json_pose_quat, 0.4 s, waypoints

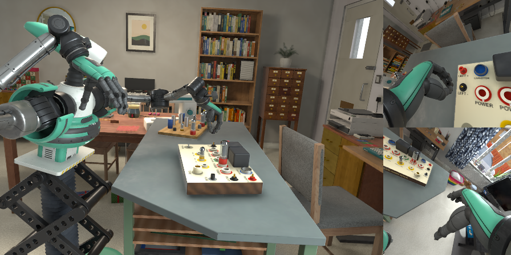R 342 -328 289, 1 0 -100, 100 0 1, 96, tips 15 -12 123, 21 106 124, 4 106 125, -13 107 122, -28 104 102. L 610 198 122, -1 -1 -100, -69 -72 1, 10, tips 15 -36 124, 24 -60 125, 6 -61 125, -10 -43 55, -22 -42 51. Base. Camera 684 -1038 433, -13 96 -24, 99 15 5
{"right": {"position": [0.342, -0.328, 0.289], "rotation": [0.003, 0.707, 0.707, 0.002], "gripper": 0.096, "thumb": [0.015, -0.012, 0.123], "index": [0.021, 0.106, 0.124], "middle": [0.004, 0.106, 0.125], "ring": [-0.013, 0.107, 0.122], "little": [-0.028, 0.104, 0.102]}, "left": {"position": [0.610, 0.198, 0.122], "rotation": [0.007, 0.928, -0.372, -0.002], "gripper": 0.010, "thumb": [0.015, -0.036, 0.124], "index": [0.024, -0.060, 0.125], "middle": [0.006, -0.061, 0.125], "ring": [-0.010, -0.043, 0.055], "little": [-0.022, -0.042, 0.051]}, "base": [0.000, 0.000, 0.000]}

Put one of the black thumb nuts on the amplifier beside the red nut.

{"right": {"position": [0.341, -0.328, 0.289]}, "left": {"position": [0.619, 0.183, 0.092], "rotation": [0.007, 0.939, -0.343, -0.002], "gripper": 0.000, "thumb": [0.017, -0.053, 0.117], "index": [0.022, -0.050, 0.122], "middle": [0.006, -0.053, 0.121], "ring": [-0.011, -0.044, 0.055]}}
